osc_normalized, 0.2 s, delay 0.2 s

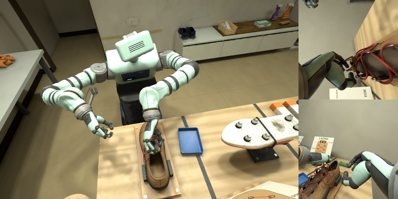R 706 -147 205, 22 71 -67, 96 -3 28, 6, tips 15 26 91, 15 53 92, 5 36 62. L 787 10 148, 60 42 -68, -69 70 -18, 9, tips 15 -24 91, 15 -55 92, 5 -37 61. Base. Camera 1032 -52 705, -67 10 -74, 21 98 -6

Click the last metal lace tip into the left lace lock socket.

[-0.017, -0.012, 0.013, -0.024, 0.001, -0.003, 0.86, 0.000, 0.000, 0.000, 0.000, 0.000, 0.000, 0.000, 0.000, 0.000, -0.030, -0.019, 0.060, 0.000, 0.000, 0.000, 0.80, 0.000, 0.000, 0.000, 0.000, 0.000, 0.000, 0.000, 0.000, 0.000, 0.000, 0.000, 0.000]
